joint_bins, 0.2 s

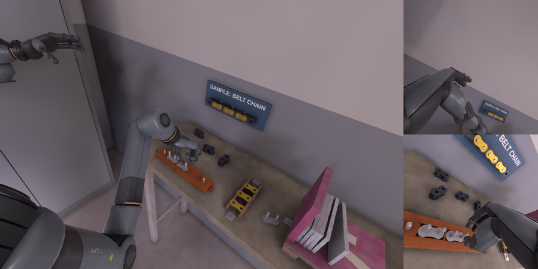R joints 13 12 -4 109 -22 -103 48, 530 -352 60, -7 -6 -100, 62 -78 0, 20, tips 17 31 123, 25 67 124, 6 68 124, -13 41 66. L joints 46 73 -47 97 8 27 139, 628 126 365, -3 -98 -19, -92 10 -39, 96, tips 17 13 122, 29 -106 123, 6 -107 125, -18 -107 121. Torso joints 648. Base. Camera 33 -461 568, 80 10 -60, 20 -97 10

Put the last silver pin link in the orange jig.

121 135 136 144 132 133 116 32 129 136 127 128 125 127 128 125 127 128 128 125 128 128 128 129 128 127 128 255 128 128 128 128 128 128 128 128 128 128 128 128 128 128 128 128
